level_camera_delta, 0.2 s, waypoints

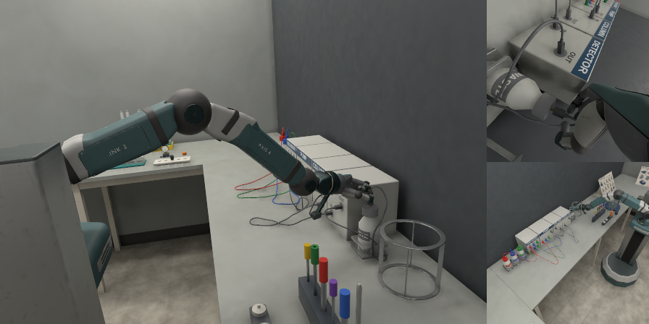R 344 407 885, 91 33 -25, 26 -1 96, 10, tips 17 29 106, 18 65 108, 6 43 73. Base. Camera 588, -2 30 95, 100 8 0

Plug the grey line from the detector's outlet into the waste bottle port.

R500499500500500502499t500500500i500500500m500500501 B500500500
